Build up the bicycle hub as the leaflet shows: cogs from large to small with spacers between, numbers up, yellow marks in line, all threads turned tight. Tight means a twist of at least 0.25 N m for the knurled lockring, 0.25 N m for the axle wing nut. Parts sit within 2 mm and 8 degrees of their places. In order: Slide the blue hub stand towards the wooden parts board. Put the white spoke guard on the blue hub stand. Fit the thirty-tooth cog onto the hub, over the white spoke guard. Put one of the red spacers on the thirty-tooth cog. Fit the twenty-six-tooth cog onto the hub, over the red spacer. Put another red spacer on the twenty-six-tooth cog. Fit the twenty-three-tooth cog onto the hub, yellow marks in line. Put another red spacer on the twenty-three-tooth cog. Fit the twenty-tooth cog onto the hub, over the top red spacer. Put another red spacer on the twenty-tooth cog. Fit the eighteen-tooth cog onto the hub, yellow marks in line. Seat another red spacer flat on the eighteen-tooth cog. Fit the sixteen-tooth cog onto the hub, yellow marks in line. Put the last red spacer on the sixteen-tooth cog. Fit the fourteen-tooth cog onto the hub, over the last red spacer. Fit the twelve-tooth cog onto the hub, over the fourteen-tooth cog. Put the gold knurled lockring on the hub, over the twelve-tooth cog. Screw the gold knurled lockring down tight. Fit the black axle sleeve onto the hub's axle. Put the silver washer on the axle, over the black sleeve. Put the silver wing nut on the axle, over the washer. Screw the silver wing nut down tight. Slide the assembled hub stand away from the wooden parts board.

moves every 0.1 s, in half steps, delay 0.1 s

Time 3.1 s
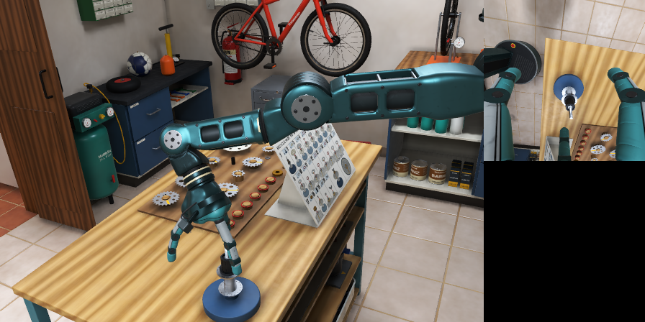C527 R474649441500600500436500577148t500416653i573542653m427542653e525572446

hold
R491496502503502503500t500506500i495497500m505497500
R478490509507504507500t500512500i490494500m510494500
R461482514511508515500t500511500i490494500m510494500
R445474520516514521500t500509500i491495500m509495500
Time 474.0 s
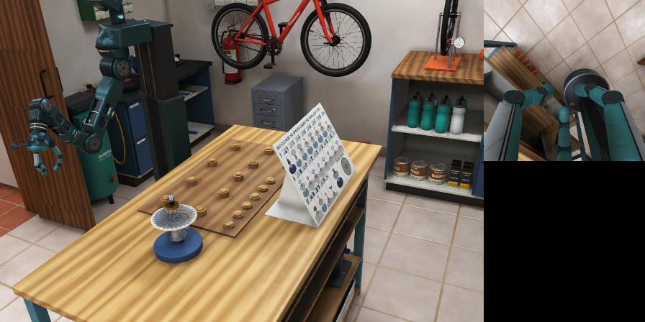C527 R299693636500600500508500600039t500472652i524514653m476514653e325688686

B502500560
B502500565
B502500568
B502500571
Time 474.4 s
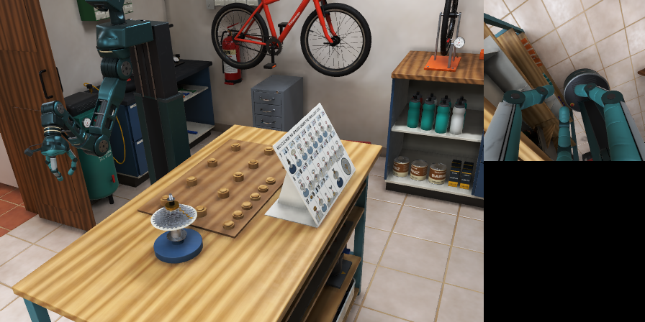C527 R316693626500600500493500600039t500472652i524514653m476514653e335688678

B502500574
B502500576
B503500579
B503500581
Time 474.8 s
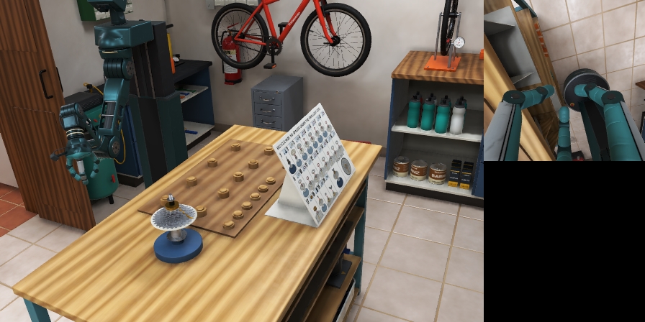C527 R345693615500600500469500595039t500472652i524514653m476514653e349688671

B503500582
B502500584
R502500500 B503500586
B503500587
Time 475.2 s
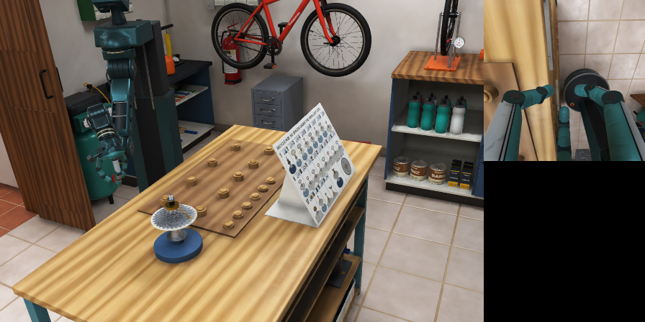C527 R375693611500600500446500584039t500472652i524514653m476514653e366688666

B503500587
B503500588
B503500588
B503500587
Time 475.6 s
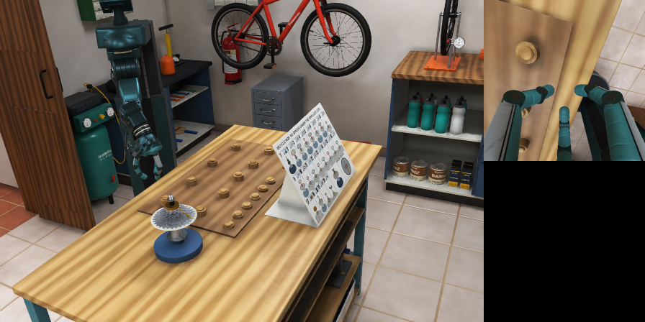C527 R408693616500600500426500567039t500472652i524514653m476514653e384688667

B503500586
B503500586
B503500584
B503500582
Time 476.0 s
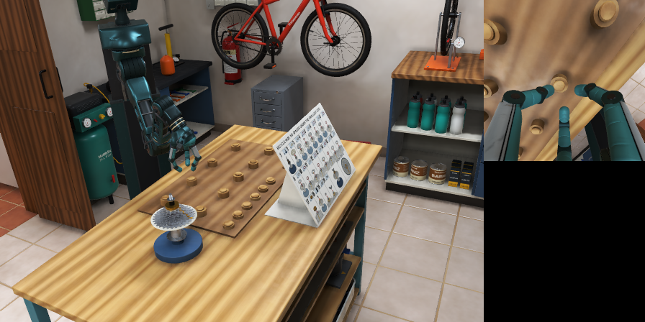C527 R438693629500600500411500546039t500472652i524514653m476514653e402688672

B503500581
B502500578
B502500576
B503500573
